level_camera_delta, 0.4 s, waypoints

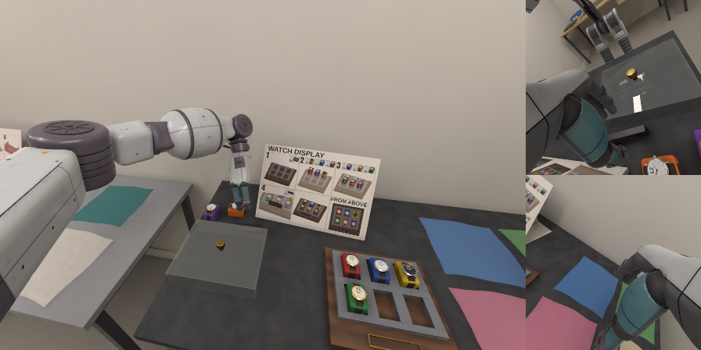R 700 307 231, 0 100 0, 17 0 98, 119, tips 21 -13 152, 30 130 154, 6 130 155. L -78 510 578, 6 100 -1, -17 2 99, 61, tips 21 -17 153, 30 -99 154, 6 -99 154. Base. Head 10 35. Camera 1485, 0 57 82, 100 0 0

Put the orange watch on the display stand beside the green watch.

R500500500500500500500 L467517557501527500501t500500500i500500500m500500500 B500500500
